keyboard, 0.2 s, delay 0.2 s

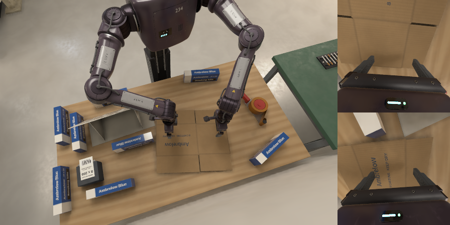R -20 959 302, 1 100 0, -2 0 100, 110. L 259 962 310, 0 100 -1, -3 1 100, 110. Base. Camera 1069, -2 92 38, 100 3 0

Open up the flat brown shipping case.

R> a1 f29 s1 L> f30 s1
